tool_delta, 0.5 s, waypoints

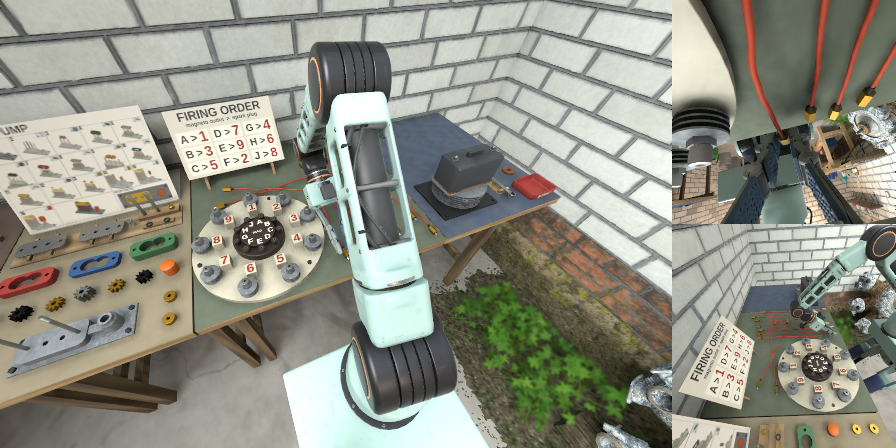R 18 544 389, 33 65 -69, 90 -1 43, 16. Base. Camera 591, 0 76 65, 100 0 0

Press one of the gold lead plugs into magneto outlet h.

R462458428469530464484 B500500500
